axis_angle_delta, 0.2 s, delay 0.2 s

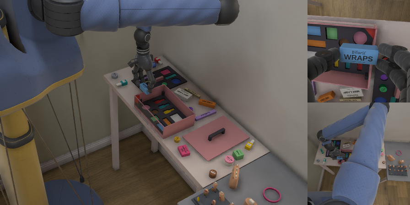R 522 -116 144, -2 -14 -99, 13 98 -14, 63, tips 0 -43 176, 15 42 178, -15 42 178. Camera -454 -1245 1325, 51 56 -65, 76 -65 4

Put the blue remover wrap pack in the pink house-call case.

position: -1.9 -11.2 -0.4; rotation: -0.99 0.16 0.01 4.8; gripper: 4.8; thumb: 0.0 1.1 -0.2; index: 0.0 -0.9 -0.2; middle: 0.0 -0.8 -0.1
